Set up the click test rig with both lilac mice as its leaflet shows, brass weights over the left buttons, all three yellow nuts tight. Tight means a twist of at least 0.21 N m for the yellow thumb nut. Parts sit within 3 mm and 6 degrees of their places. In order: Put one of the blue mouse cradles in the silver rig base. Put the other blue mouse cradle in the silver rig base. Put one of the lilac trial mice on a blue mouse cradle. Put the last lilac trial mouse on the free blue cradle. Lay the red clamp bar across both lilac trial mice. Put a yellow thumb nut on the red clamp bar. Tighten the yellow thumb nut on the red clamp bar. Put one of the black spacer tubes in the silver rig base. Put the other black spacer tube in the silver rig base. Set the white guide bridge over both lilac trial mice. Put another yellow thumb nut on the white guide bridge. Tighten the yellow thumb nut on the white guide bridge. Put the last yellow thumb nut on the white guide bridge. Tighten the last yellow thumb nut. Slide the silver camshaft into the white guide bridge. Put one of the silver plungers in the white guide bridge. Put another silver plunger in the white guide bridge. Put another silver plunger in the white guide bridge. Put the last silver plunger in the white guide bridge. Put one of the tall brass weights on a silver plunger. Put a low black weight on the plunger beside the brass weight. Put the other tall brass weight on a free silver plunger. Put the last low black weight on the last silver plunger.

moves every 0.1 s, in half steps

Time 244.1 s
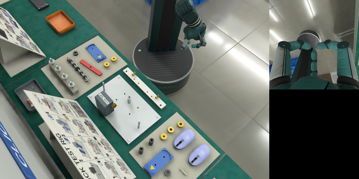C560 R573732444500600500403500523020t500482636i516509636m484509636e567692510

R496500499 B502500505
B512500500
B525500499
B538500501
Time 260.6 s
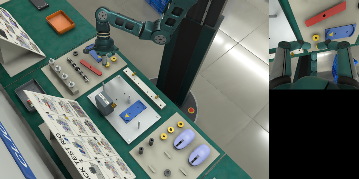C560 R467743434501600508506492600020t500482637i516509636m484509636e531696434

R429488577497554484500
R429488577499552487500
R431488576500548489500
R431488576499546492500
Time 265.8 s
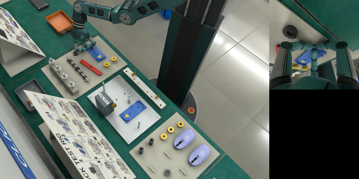C560 R439765465519598497564490576011t500486636i513508637m489506635e498690454

R502486499t500506496i491495494m506496496
R500480500
R500476500
R500474500
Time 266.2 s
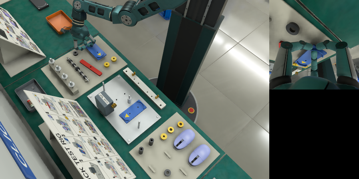C560 R439761465519598497564490576011t500486636i513508637m489506635e499691454

R502478499
R500486500
hold
hold
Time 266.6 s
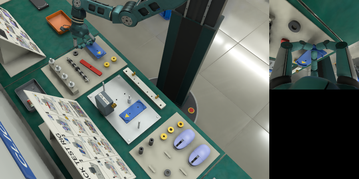C560 R439758465519598497564490576011t500486636i513508637m489506635e499691454

hold
R502482499502500504500
R505462496502496510500i491496494
R513452485505482517500i491496495
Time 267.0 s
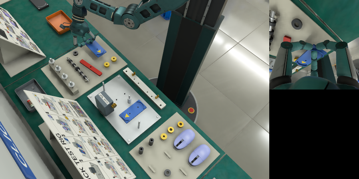C560 R439753464514599499562493578011t500486636i513508637m489506635e502694453

R524452474510466522500i490496494m507496495
R531462467512454523500t500507495i489495493m508496494
R533474466515448524500t500508494i488495491m510495493
R531484467517446523500i487495491m510495493
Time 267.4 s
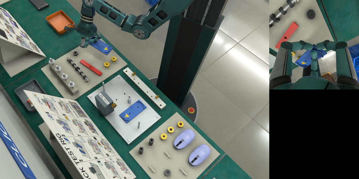C560 R445745458493599510533493594011t500486636i513508637m489506635e513703446

R529490468519446524500i487495491m510495493
R528492470524448525500i487495491m510495493
R527492471526450526500i487495491m510495493
R527494473526452526500i487495491m510495493
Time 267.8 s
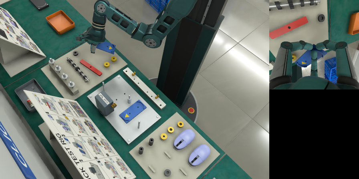C560 R451743451467592521497477597011t500486636i513508637m489506635e526710439

R526496474528454525500i487495491m510495493
R526498474531452521500t500507495i489496492m509496494
R526498474534452518500t500505496i490497494m507497496
R526498474536452513500i490497494m507497496
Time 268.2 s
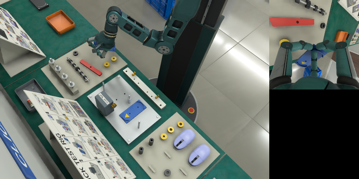C560 R456742446445580526469452582011t500486636i513507637m489506635e540714433

R524496474537452510500i490497494m507497496
R524496474538452507500i490497494m507497496
R524498474539452505500i490498494m507497495
R524498474540452502500i490498494m507497495
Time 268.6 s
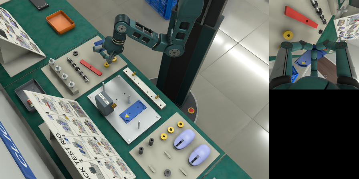C560 R461741440432569525447431549011t500486636i513507637m489506635e550715430

R524498474539452500500i490498494m507497495
R525498476540454498500i490498494m508497495
R523498477540454498500i490498494m508497495
R522498475540454496500i490498494m508497495
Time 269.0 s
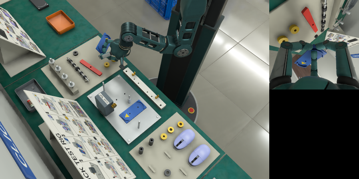C560 R466741435425563519436423505011t500486636i513507637m489506635e558715430

R522496475540452496500i490498494m508497495
R522496475539452494500i490498494m508497495
R523498477540452491500i490498494m508497495
R523496477539452489500i489498493m508497495
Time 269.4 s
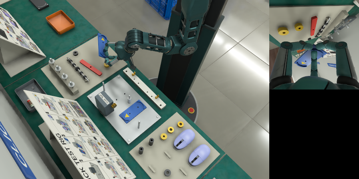C560 R470740429423563509439432459011t500486636i513507637m489506635e563714432

R523496477536452488500t500506495i489498492m509496494
R520496476536452488500t500507495i488497492m510496493
R520496476536452487500i487497492m510496493
R522496475533450486500t500508494i487497491m511495492
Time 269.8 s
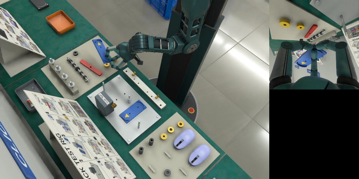C560 R475739424428569499456453423011t500486636i513507637m489506635e565714435

R522496475530450485500i486497491m511495492
R520496476530450483500t500507495i488497492m510496493
R518496477528450479500t500506496i489498493m508497495
R520496476528448479500t500505496i490498494m508497495
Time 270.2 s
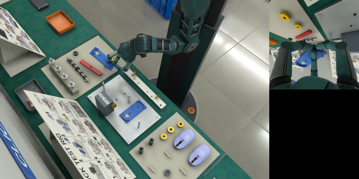C560 R480738418441580490485477404011t500486636i513507637m489506635e565714436

R519494474526446480500t500506496i489498493m509496494
R521494473523446479500t500507495i487497492m510496493
R521496473522446480500i486497491m511495492
R523496473520444480500i486497491m511495492
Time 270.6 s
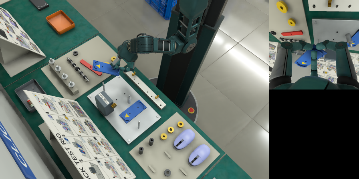C560 R485738412460590485523494403011t500487636i513507637m489506635e562714436

R524496470518444481500i486497491m511495492
R525496467517442484500i486497491m511496493
R527498466515442485500i486497491m511496493
R532508464513442485500i486497491m511496493
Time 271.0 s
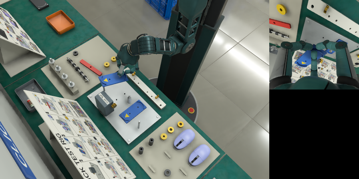C560 R491738405479596483562500421011t500487636i513507637m489506635e561714435

R532524464511444486500t500506496i488498493m509496494
R520558476509464485500t500504497i490499494m508497496
R505586491506488484500t500505496i489498493m509497494
R500584500504500489500t500506496i488498493m510496493
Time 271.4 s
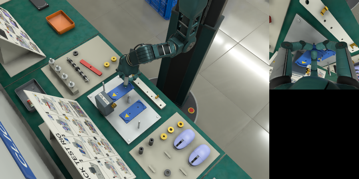C560 R495752401493599487577497437011t500487636i513507637m489506636e561714437

R498564501504502494500t500507495i487497491m511496492
R500542500i486497491m512495492
R500522500i486497491m512495492
Rt500506496i488498493m510497494
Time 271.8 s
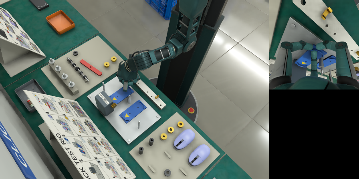C560 R495760401495599488577496436011t500487636i513507637m489506636e562714437

R500502500t500504497i490499494m508498495
Ri490499494m509497495
Ri490499494m509497494
Ri490499494m509497494
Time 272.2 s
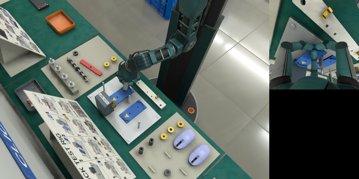C560 R495760401495599488577496436011t500487636i513507637m489506636e562714437

Ri490499494m509497494
Ri490499494m509497494
Ri490499494m509497494
Ri490499494m510497494
Ri490499494m510497494
R500500500499500498500i490498494m510497494
R497504497501500497500i490498494m510497494
R493508494503502497500i490498494m510497494
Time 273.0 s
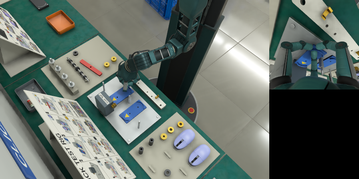C560 R495760401496599488577496436011t500487636i513507637m489506636e562714437

R495508493i490498494m510497494
R499508498i490498494m510497494
R500506500i490498494m510497494
R500506500i490498494m510497494
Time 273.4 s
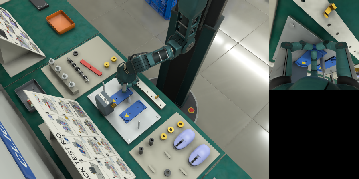C560 R494762400497599489576496435011t500487636i513507637m489506636e560714436

R500508500i490498494m510497494
R500508500i490498494m510497494
Ri490498494m510497494
Ri490498494m509498494
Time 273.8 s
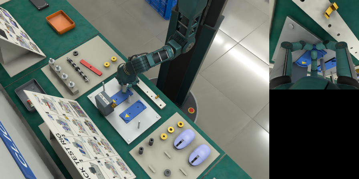C560 R494763400497599489576496435011t500487636i513507637m489506636e561714436

Ri490498493m510497493
Ri490498494m511497493
Rt500503497i492499495m508498495
Rt500501499i497499498m503499498
Rt500499500i501500500m499500500
Rt500498500i501501500m499501500
Rt500498500i502501500m498501500
Rt500497500i503502500m497501500
Rt500497500
Rm498501501
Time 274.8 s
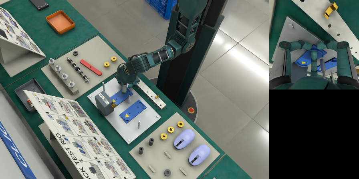C560 R494763400497599489576496435017t500483636i516509637m486508635e561714436

Rm498501501
hold
hold
Rm498501501
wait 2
R500496500
R500484500e499482498
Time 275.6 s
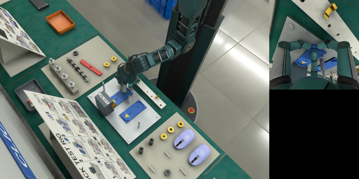C560 R495763400497599489576496435020t500482636i516509637m484509637e561714436

R500466500e499464498
R500454500e499456498
R500450500e499458498
R500452500e499458498
